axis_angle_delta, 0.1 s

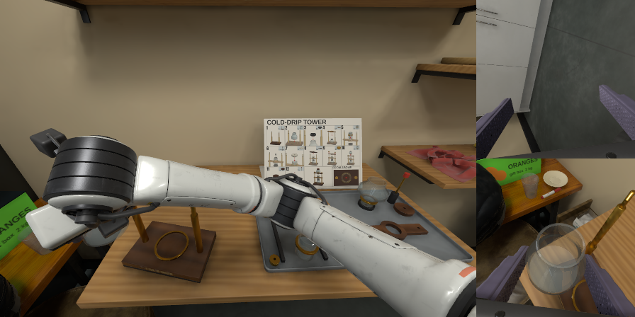R 495 105 1092, 61 30 -73, 45 -89 0, 79. L -319 -27 602, -19 -84 -50, -20 54 -82, 128. Base. Head -24 30. Camera 153 -37 1381, 79 -36 -50, -41 -91 0

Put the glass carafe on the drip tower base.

right position: -0.2 -0.6 -0.6; rotation: 0.00 0.00 -1.00 3.0; gripper: 6.9
left position: 0.0 0.0 0.0
base: 0.0 0.0 0.0
head: 0.1 0.1
